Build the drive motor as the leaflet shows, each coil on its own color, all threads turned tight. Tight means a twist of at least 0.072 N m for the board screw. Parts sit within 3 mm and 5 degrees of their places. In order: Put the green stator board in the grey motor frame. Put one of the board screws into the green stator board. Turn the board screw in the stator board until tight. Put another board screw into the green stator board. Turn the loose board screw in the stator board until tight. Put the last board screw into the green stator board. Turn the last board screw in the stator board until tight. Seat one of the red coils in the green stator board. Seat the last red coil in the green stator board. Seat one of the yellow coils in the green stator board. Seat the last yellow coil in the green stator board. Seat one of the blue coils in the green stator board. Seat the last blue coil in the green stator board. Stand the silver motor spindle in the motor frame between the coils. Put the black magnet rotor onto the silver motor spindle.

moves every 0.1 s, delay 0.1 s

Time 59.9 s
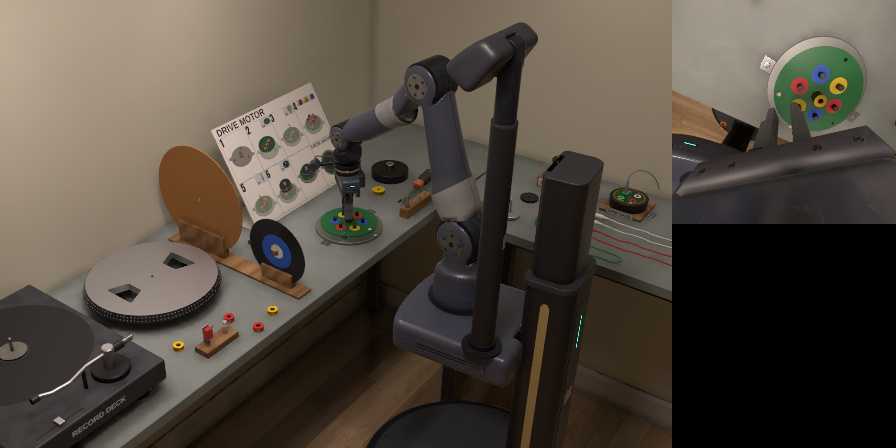C531 R513801752500600500484500599020e559687706

R538491532500484500500
R539498533500484500500
R540500534500483499500
R540500534500483499500
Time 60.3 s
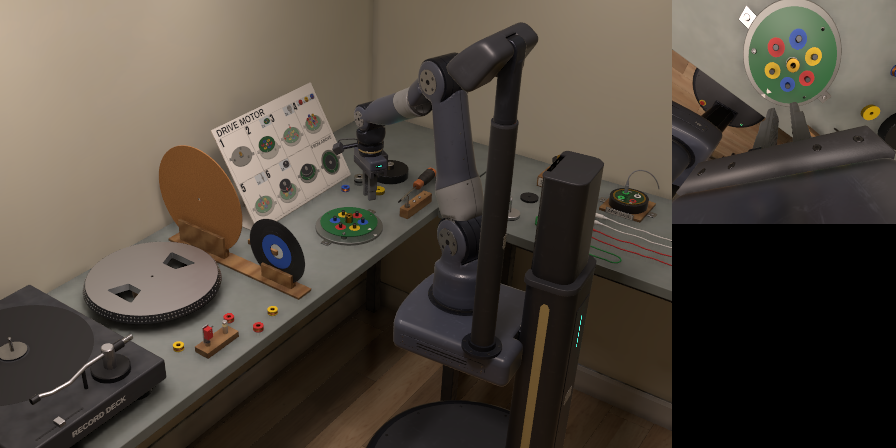C531 R530793766499600499460500592020e566686708

R541500534500483500500
R541500535501483500500
R540500534501483500500
R539501533500483499500
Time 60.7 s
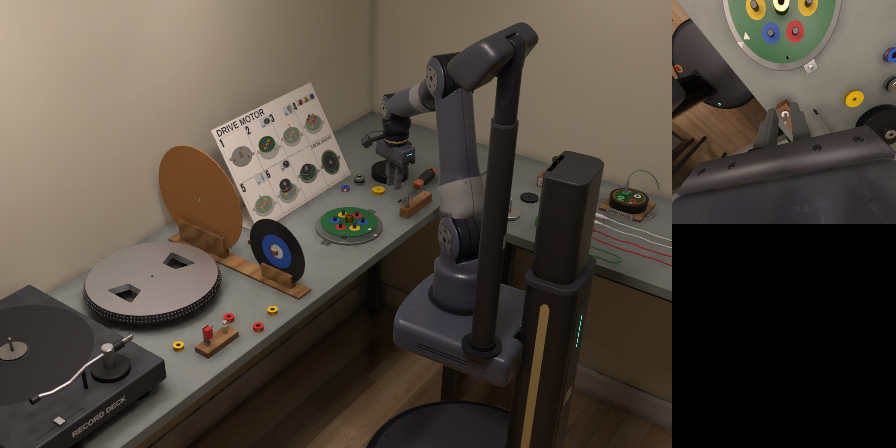C531 R547793781499600499439500579020e570688715

R537505531500484499500
R528515524501488500500
R518524516501492500500
R508523508
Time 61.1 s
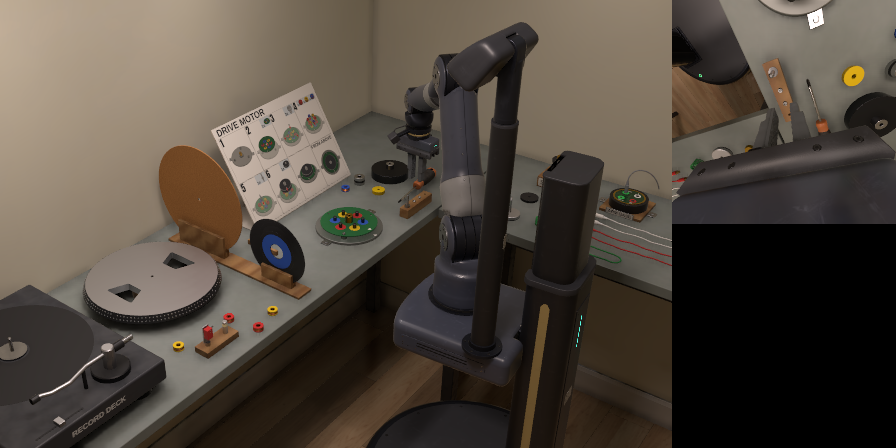C531 R562796794499600500423500563020e574691724

R503517502
R500508499
hold
hold
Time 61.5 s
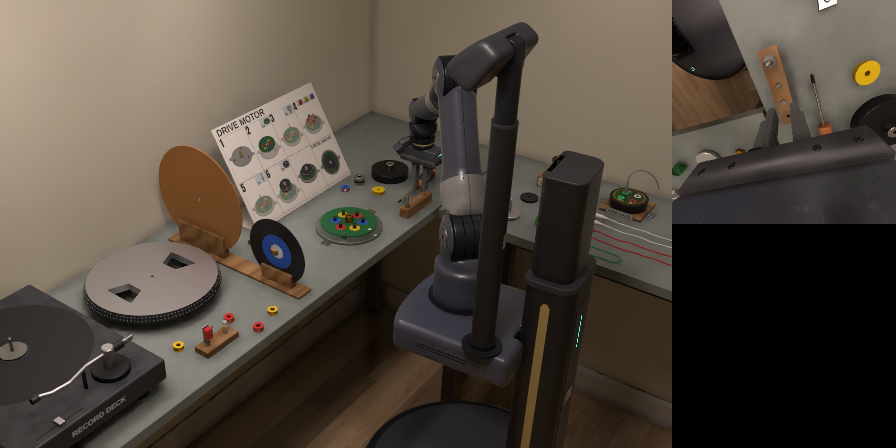C531 R564804796500600500421500561020e574694729

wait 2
R500500500
R500501500
R500506499
R500511499
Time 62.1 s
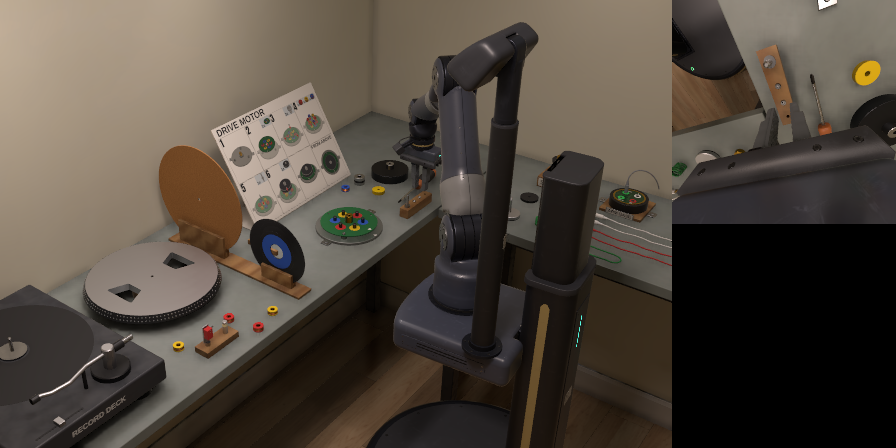C531 R564804796500600500421500561020e574694730

R500513499
R500512499
R500511499
R500508500
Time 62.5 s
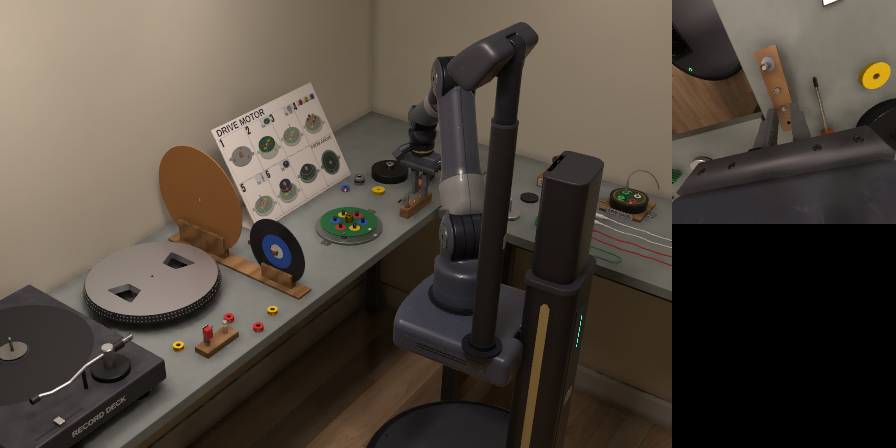C531 R564809796500600500421500561020e574696732

R500504500
hold
R500500499500500500480
hold
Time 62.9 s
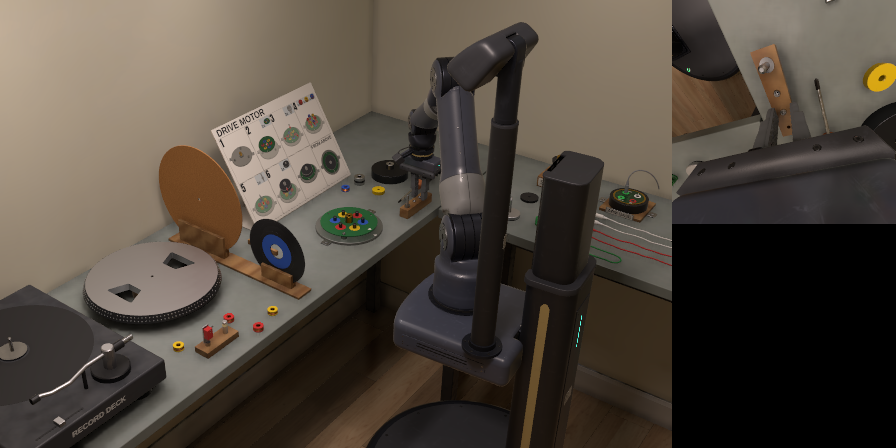C531 R564811796500600500421500561020e573696733

hold
hold
hold
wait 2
R500494500
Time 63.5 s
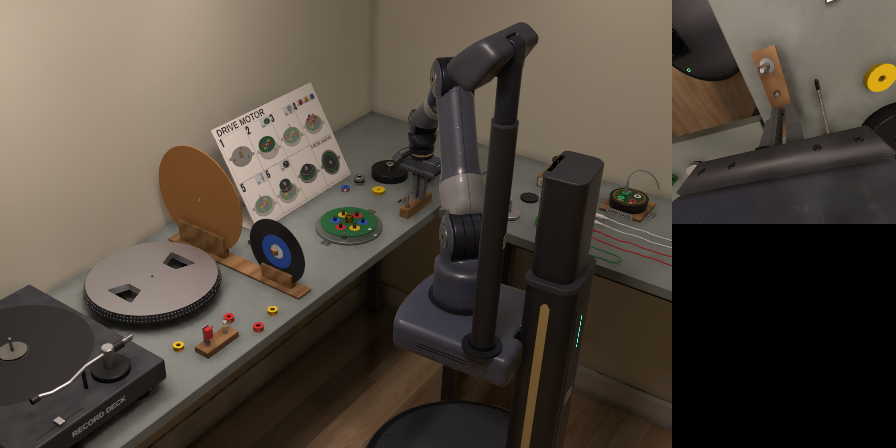C531 R564811796500600500421500561008e573696733

R498487499500499500500
R488481496500495500500
R475481493500490500500
R463488489500485500500
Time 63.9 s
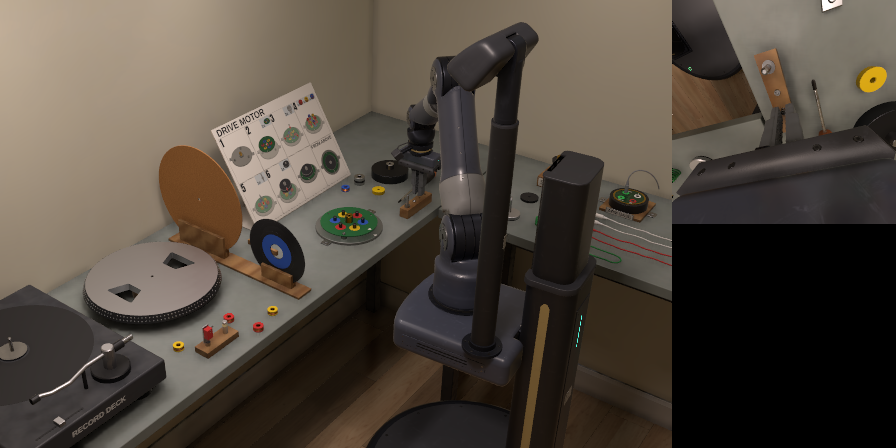C531 R562807795500600500419500558008e573695730

R456495487500483500500
R452499486500481500500
R452500486500481501500
R452500485499481501500
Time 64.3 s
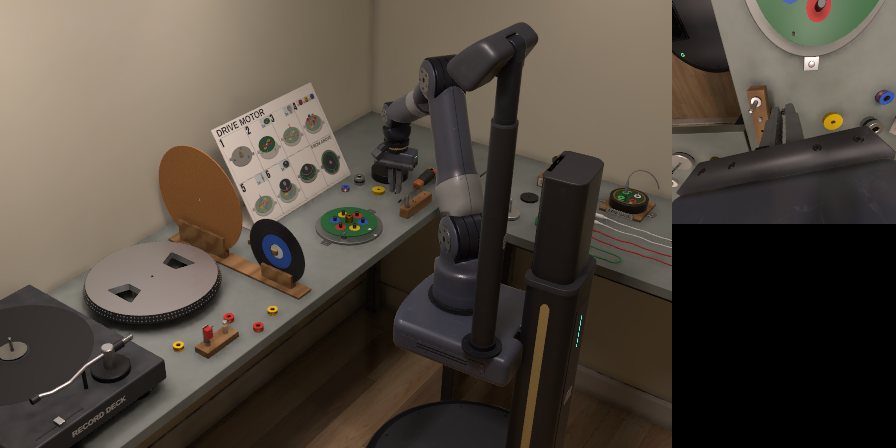C531 R544804790501600500407501537008e566693727

R453500486499482501500
R452500486500482501500
R453499486500482500500
R453499485500481500500
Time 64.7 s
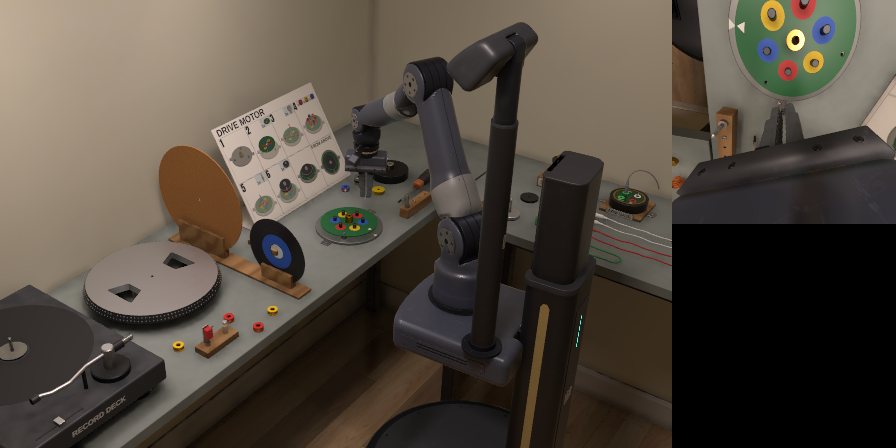C531 R523804784500600500400500510008e557695725

R455500487500482501500
R463504489500486501500
R475508492500490500500
R487511496
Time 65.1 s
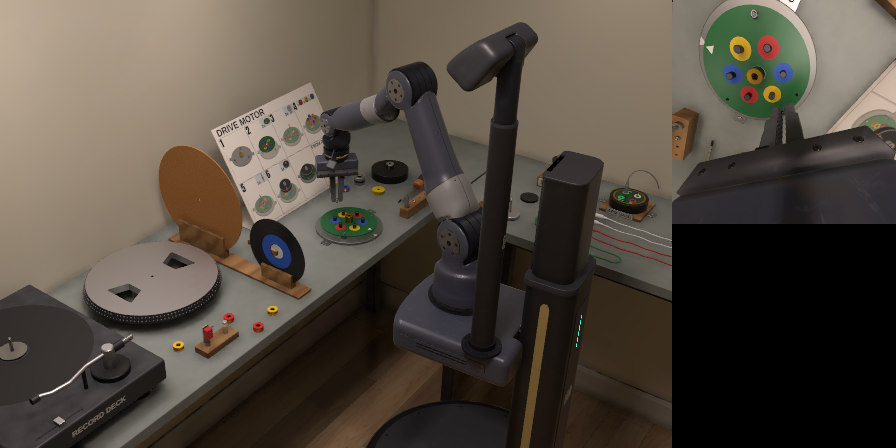C531 R504804779500600500401500484008e548698724

R496513499500498501500
R501508500
hold
hold
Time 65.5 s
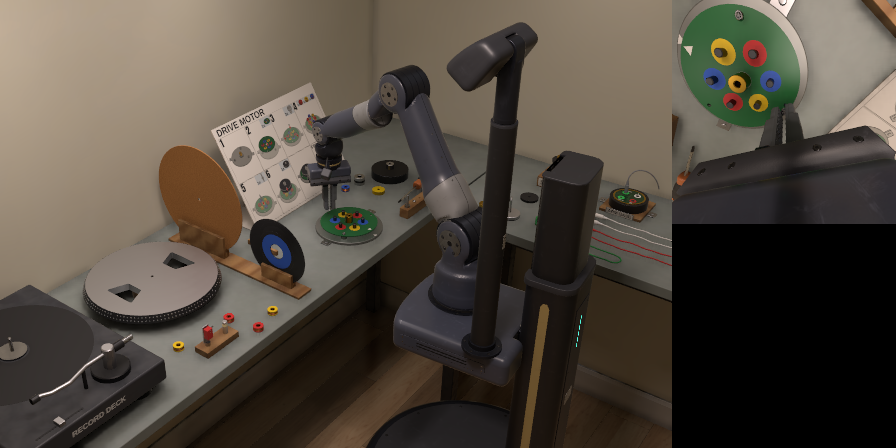C531 R501809778500600500402500479008e545700726

hold
hold
R500501500
R500503499
R500504499
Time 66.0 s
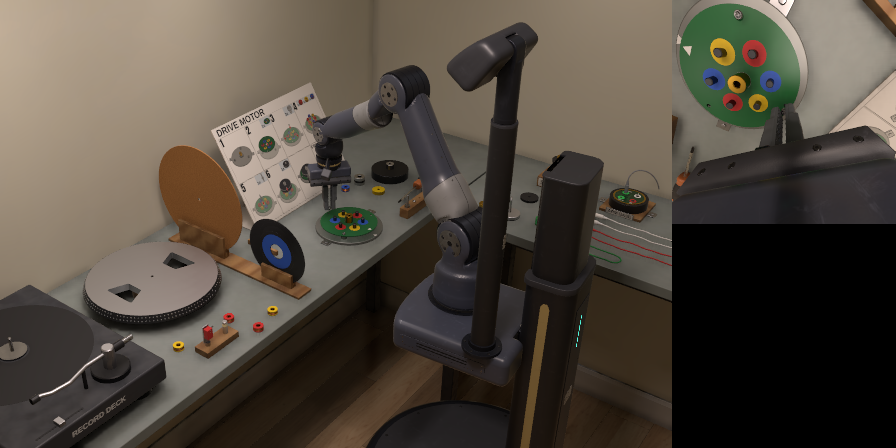C531 R501810778500600500402500480008e545700726

R500504499
R500504500
R500504500
R501504500
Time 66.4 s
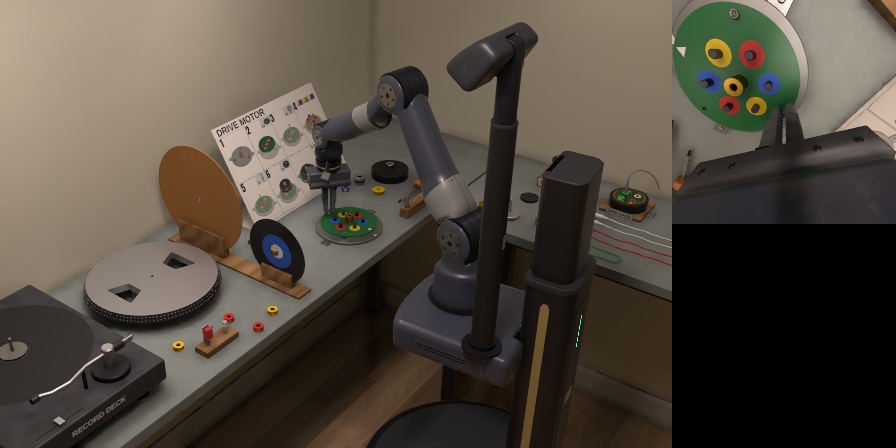C531 R500812778500600500402500480008e544701727

R501505500
hold
R501499500
hold
hold
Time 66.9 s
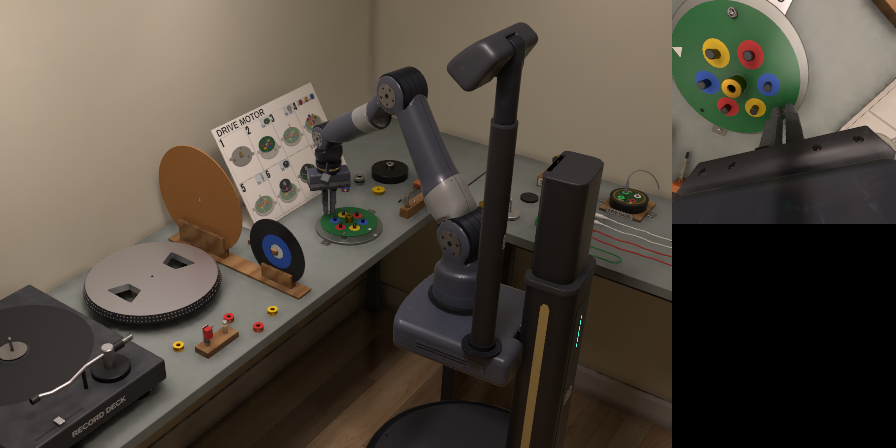C531 R500813778500600500402500480008e544701727

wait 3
R501499500500514500500
R501499500500530500500
R501499500500540500500
R501499500500546500500
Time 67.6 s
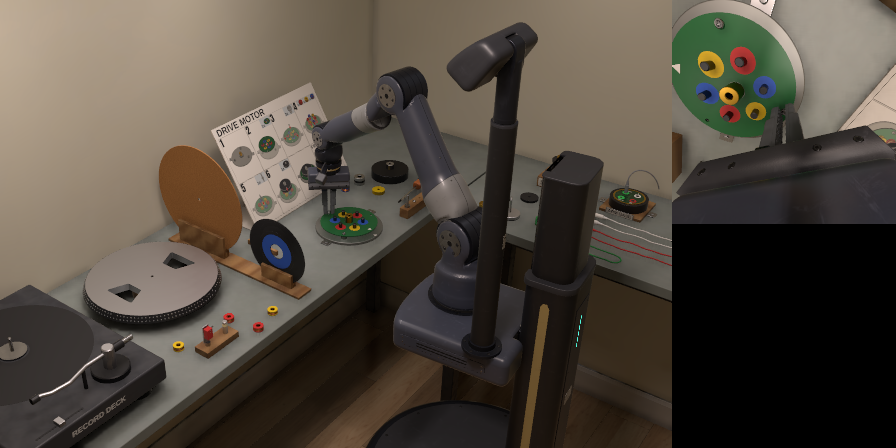C531 R500813778500600500400500501008e544702727

R501499500500550500500
R501499500501550500500
R501499500501551500500
R501499500500550500500
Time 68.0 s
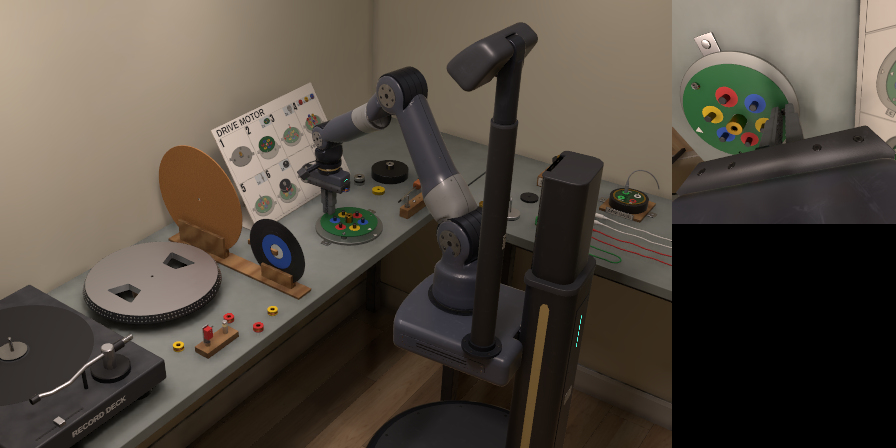C531 R500813778500600500425500566008e544702727

R501499500500549500500
R501499500500551500500
R501499500501550500500
R501499500501549500500
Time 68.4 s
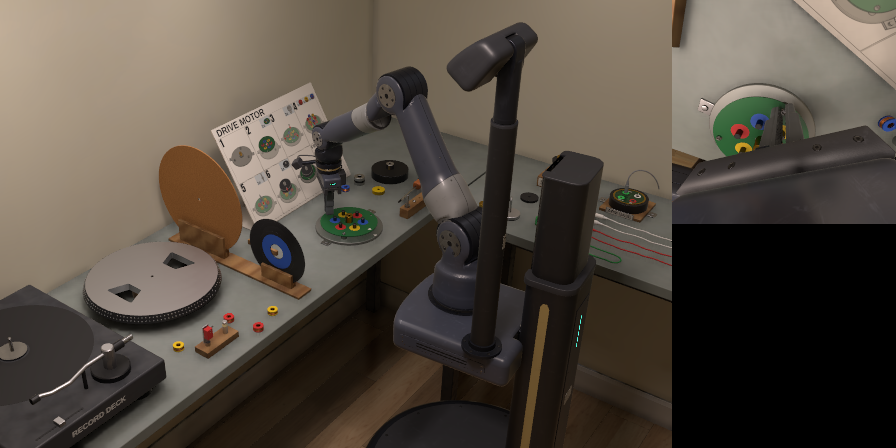C531 R500813778500600500480500598008e544702727

R501499500500544500500
R501499500500535500510
R501499500500521499509
hold
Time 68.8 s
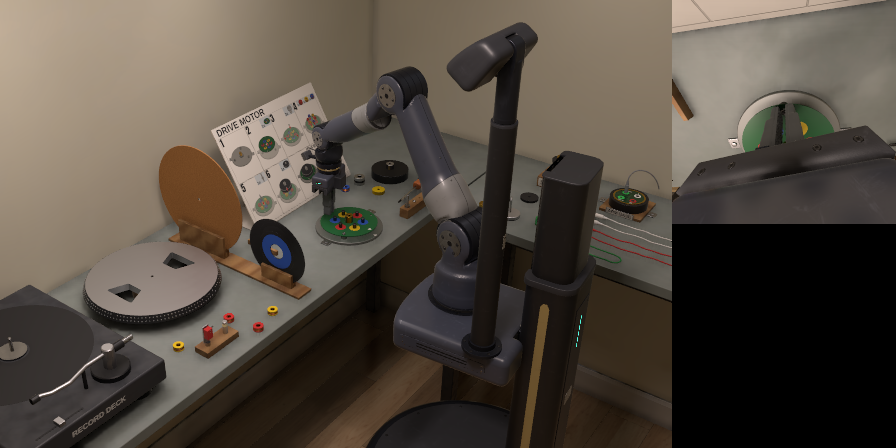C531 R500813778500600500551500586009e544701727

R500502499500500500500
R500504499
R501503499500499500500
hold
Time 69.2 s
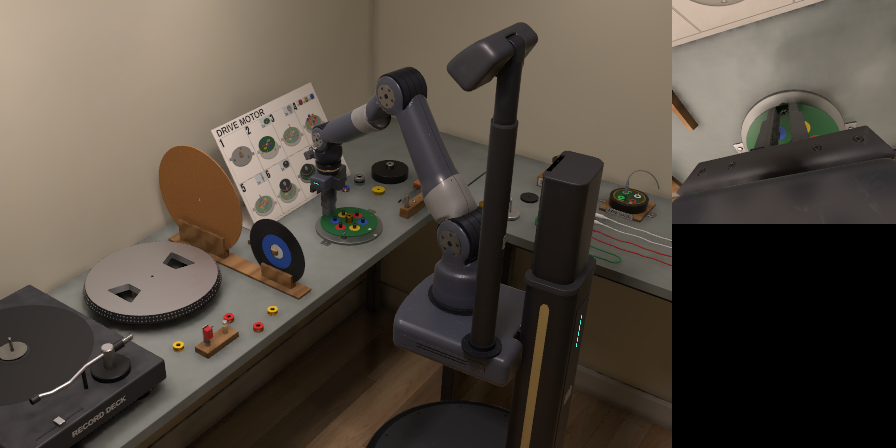C531 R500813778500600500556500583017e543702727

hold
R501499500500498500500
R501498500500495500500
R501497500500483500500
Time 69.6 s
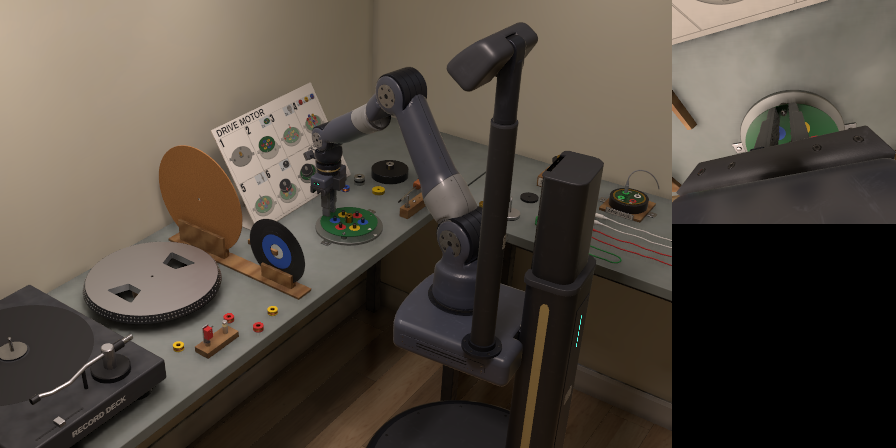C531 R500813778500600500554500584017e543702727

R501498499500469500500
R500499499500458500500
R500500499500451500500
R501500500500449500500
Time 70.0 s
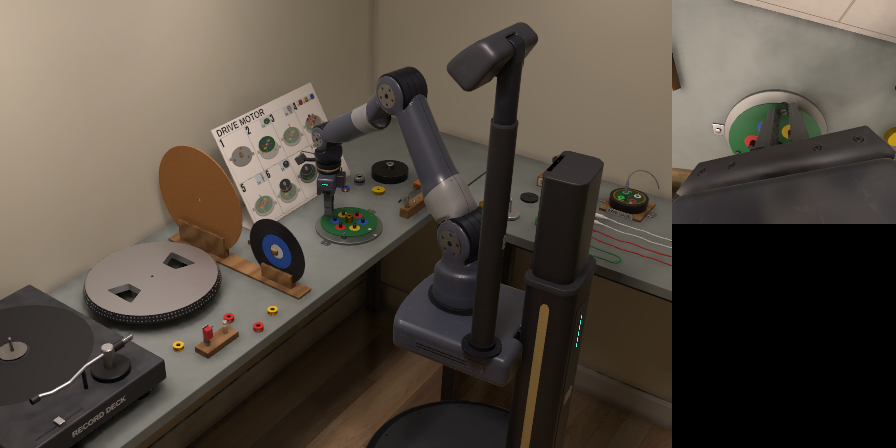C531 R500813778500600500508500600017e544702727

R501499500499448500500
R501499500499447500500
R501500500500448500500
R501500500500448500500
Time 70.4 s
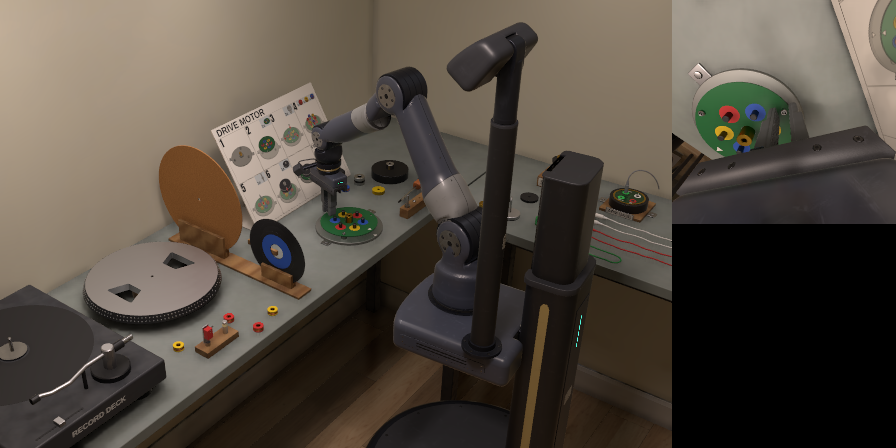C531 R500813778500600500436500577017e543702727

R500499499500447500500
R500499499499448500500
R501499500499447500500
R501499500500447500500
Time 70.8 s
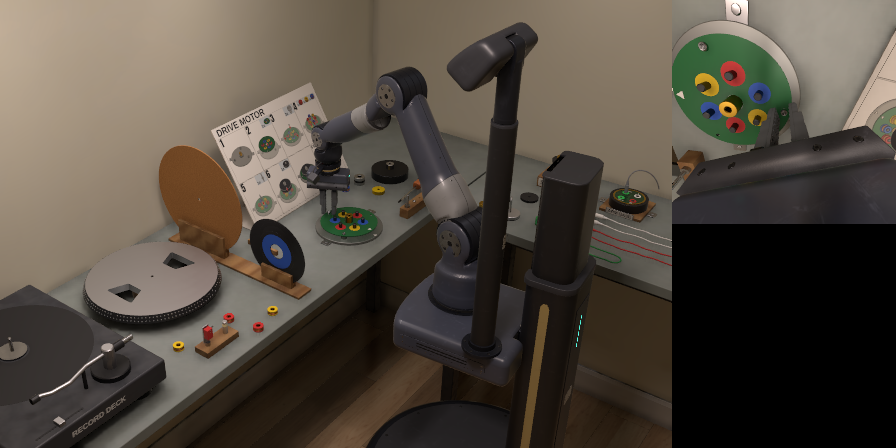C531 R500813778500600500400500509017e543702727

R500499500500448501500
R500500499500449500500
R501500500500447500500
R501499499500447500500
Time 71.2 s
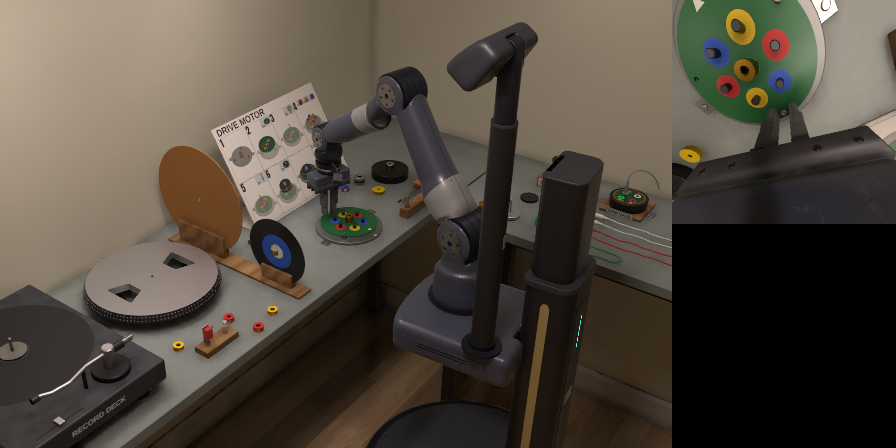C531 R500813778500600500423500436017e544702727

R501499500499448500500
R501500500500448500500
R501500500500448500500
R500499499500448500500
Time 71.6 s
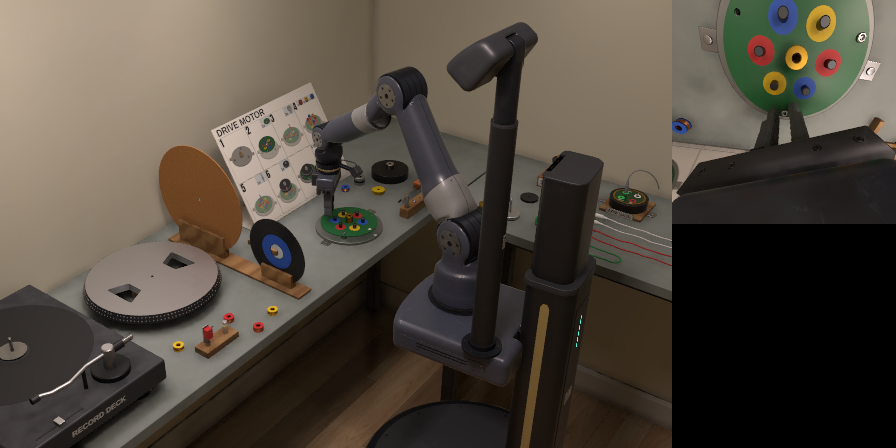C531 R501813778500600500490500401017e544702727

R500499499500447500500
R501499500500447500500
R501499500500447500500
R501500500500447500500
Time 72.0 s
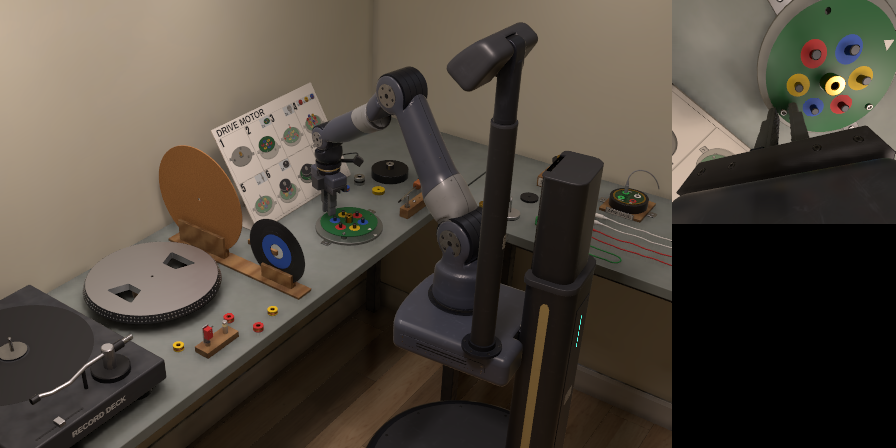C531 R500813778500600500562500422017e544702727

R501500499500448500500
R501499500500453500500
R500499500500462500483
R500499500500477500500
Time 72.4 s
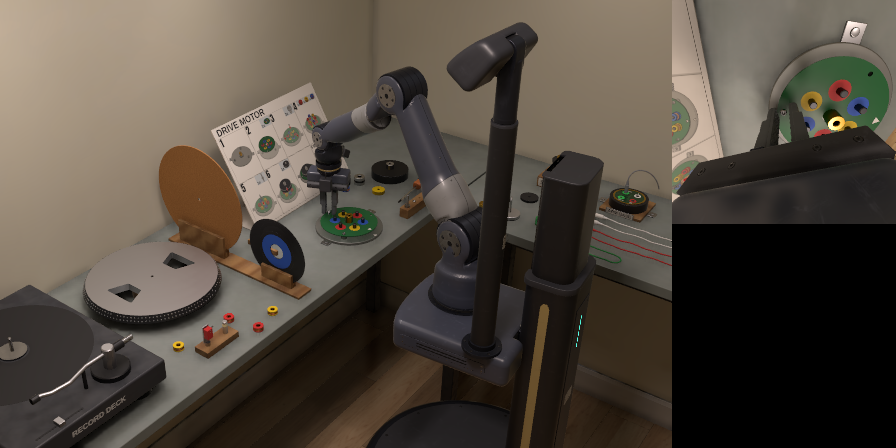C531 R500813778500600500599500483017e544702727

R501500499500494500500
R501499499500513500500
R501499500500530500500
R501499500500542500500
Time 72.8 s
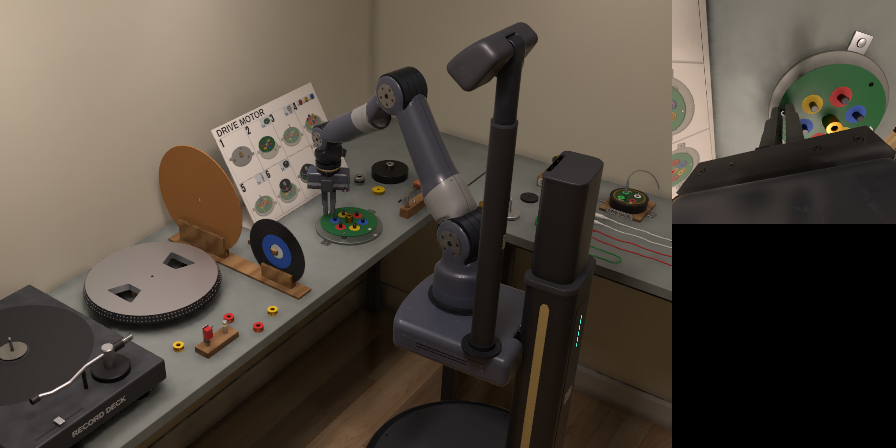C531 R500813778500600500599500488008e544702727

R501499500500549500500
R501499500500552500500
R501499500500553500500
R501499500501553500500
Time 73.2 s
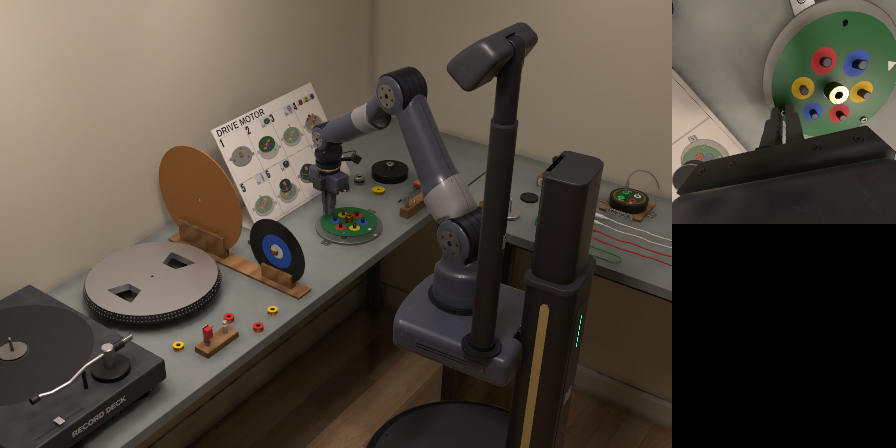C531 R500813778500600500561500421008e544702727

R501499500501553500500
R501499500500552500500
R501499500500553500500
R501499500500553500500
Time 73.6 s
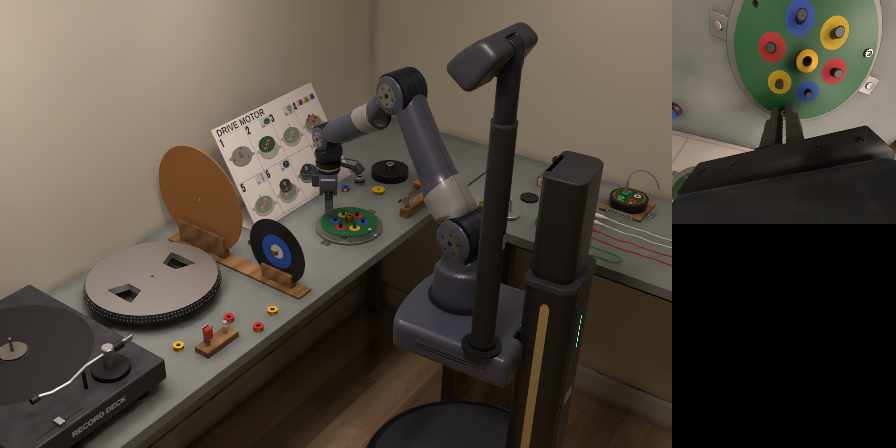C531 R500813778500600500486500401008e544702727

R501499500500551500500
R501499500501553500500
R501499500501553500500
R501499500500553500500
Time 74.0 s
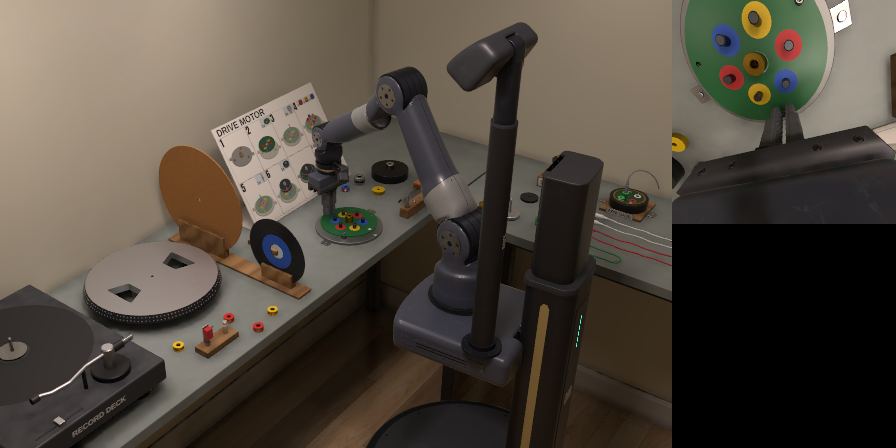C531 R500813778500600500420500439008e544702727

R501499500500552500500
R501499500500554500500
R501499500501553500500
R501499500501553500500
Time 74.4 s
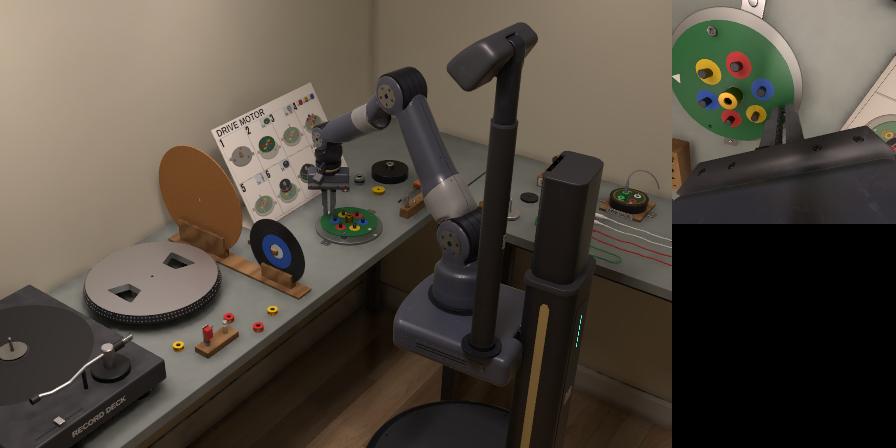C531 R500813778500600500401500514008e544702727

R501499500500552500500
R501499500500554500500
R501499500501552500500
R501499500501553500500
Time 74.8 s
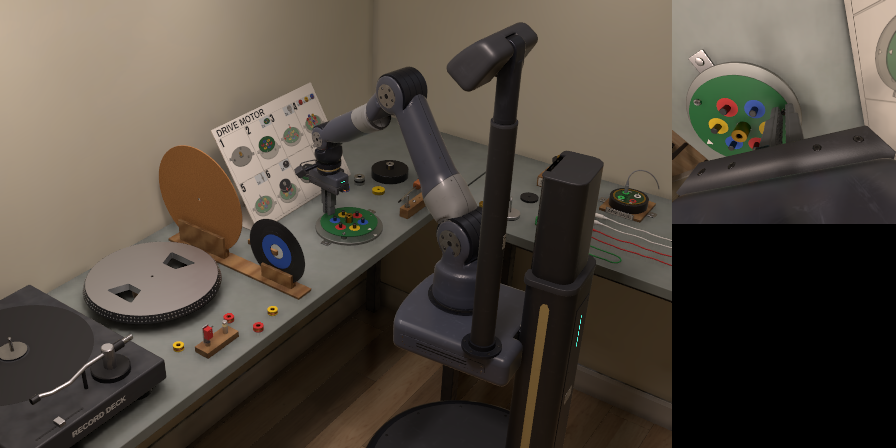C531 R500813778500600500440500580008e544702727

R501499500500552500500
R501499500500554500500
R501499500500551500500
R501499500501546500500
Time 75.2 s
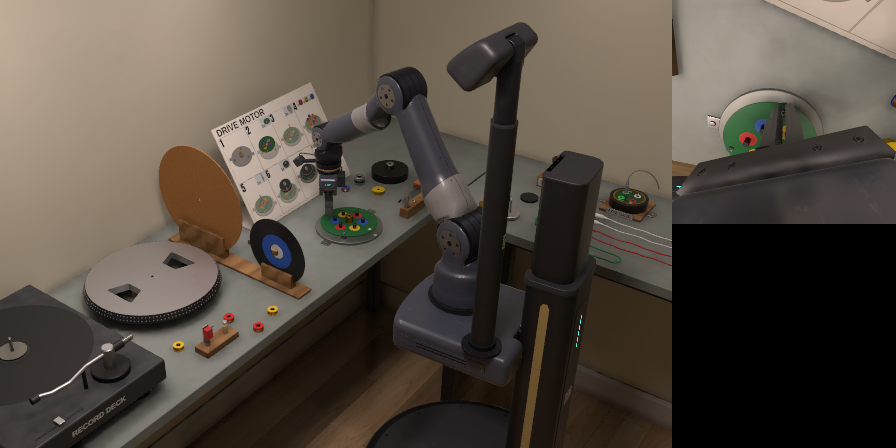C531 R500813778500600500513500599008e544702727

R501499500501539500500
R501499500500523500500
hold
hold
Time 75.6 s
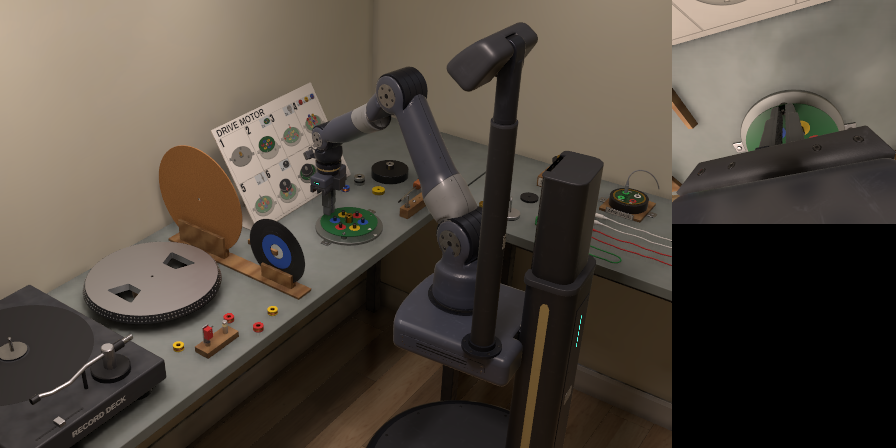C531 R500813778500600500555500583008e544702727

R501499500500499500510
R501499500500495500509
R501499499500482500500
R501499499500467500500
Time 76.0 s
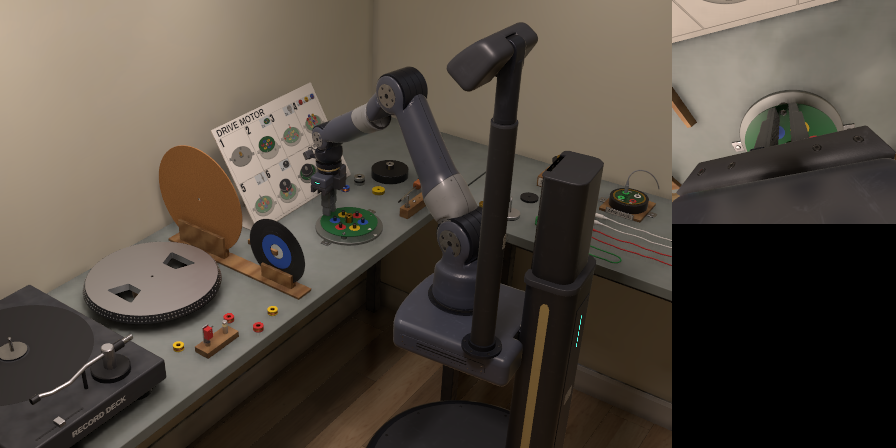C531 R500813778500600500550500586017e544702727

R500499499500455500500
R500500500500448500500
R501500500500444500500
R501499500500444500500
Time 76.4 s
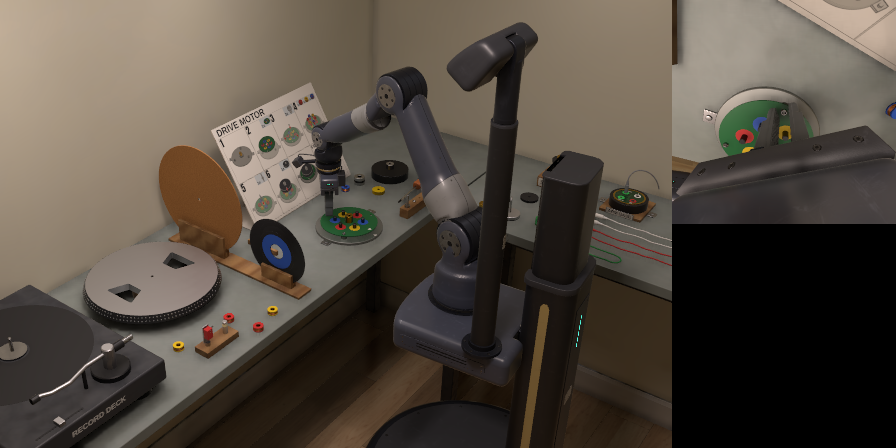C531 R500813778500600500484500599017e543702727

R501499499500444500500
R500499499499445500500
R500500500499444500500
R501500500500444500500
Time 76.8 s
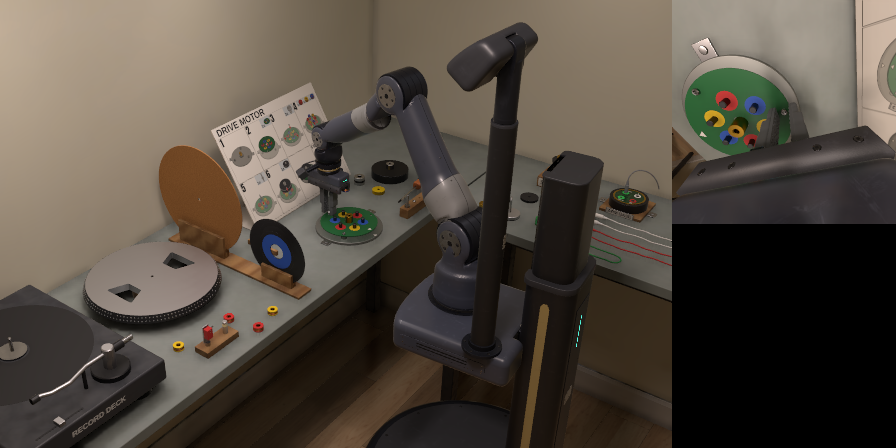C531 R500813778500600500417500556017e544702727

R501499500500443500500
R501499499500443500500
R501500500500444500500
R501499500500444500500
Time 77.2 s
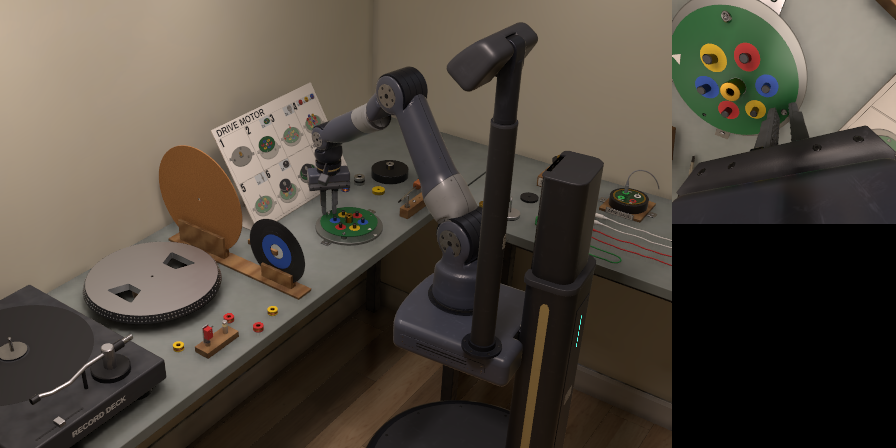C531 R500813778500600500403500474017e544702727

R500499500499445500500
R500499499499445500500
R501500499500444500500
R501500500500444500500
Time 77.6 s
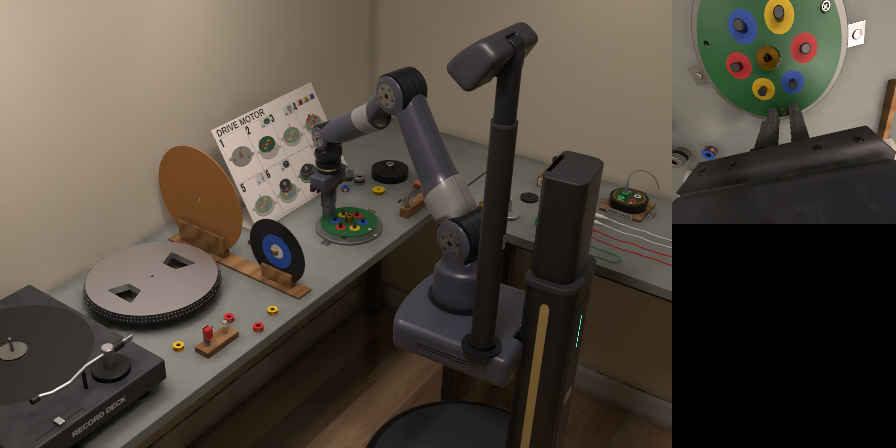C531 R500813778500600500454500411017e543702727

R501499500500445500500
R501499500500444500500
R501499499500443500500
R500500499500444500500
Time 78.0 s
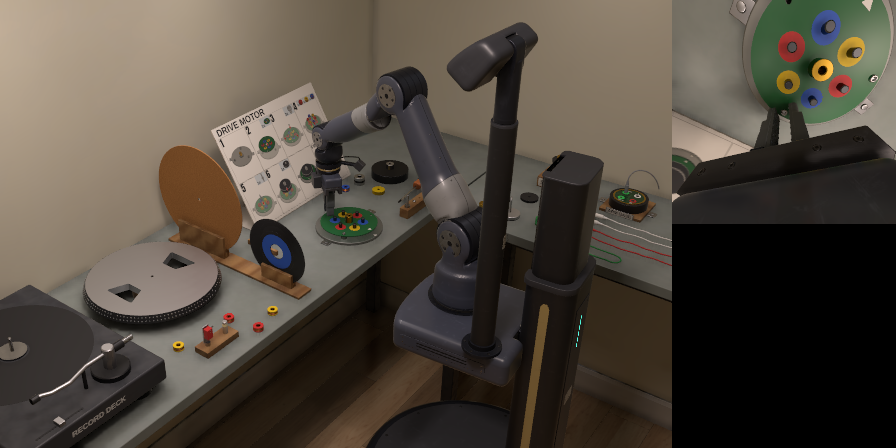C531 R501813778500600500533500406017e544702727

R500500500500444500500
R501499500500445500500
R501499500500451500500
R501499500500459500483
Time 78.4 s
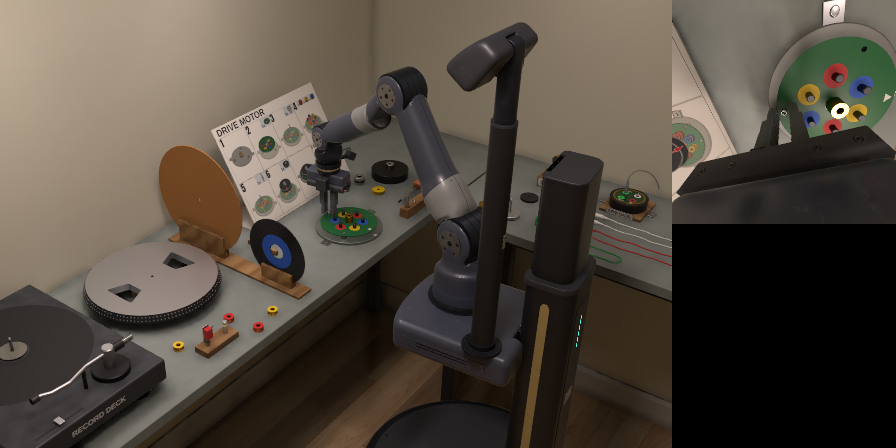C531 R500813778500600500591500459017e544702727

R500500500500475500500
R500499499500493500500
R501500499500512500500
R501500499500529500500
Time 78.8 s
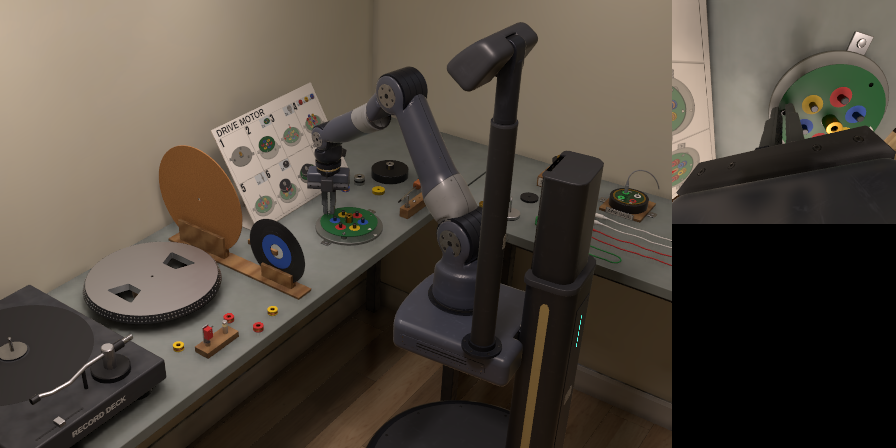C531 R500813778500600500599500486008e544702727

R501499499500543500500
R501499499500548500500
R501499499500552500500
R501499499500553500500
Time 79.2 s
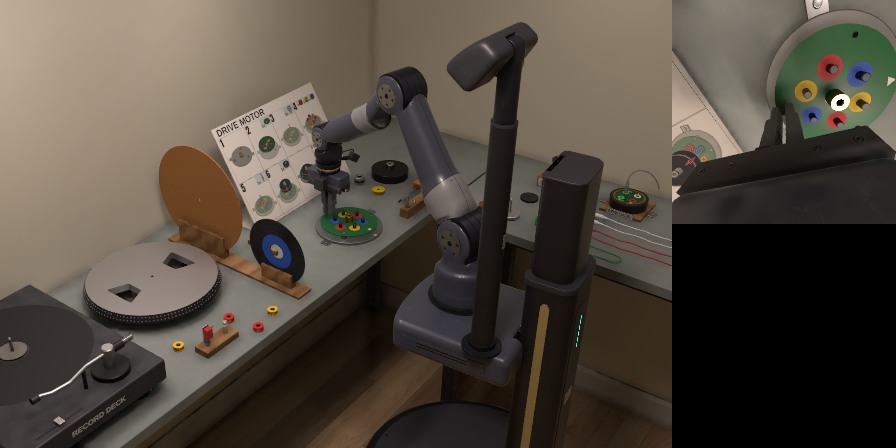C531 R500813778500600500572500430008e544702727

R500499499500553500500
R500499500500552500500
R500499500500552500500
R500499500501552501500
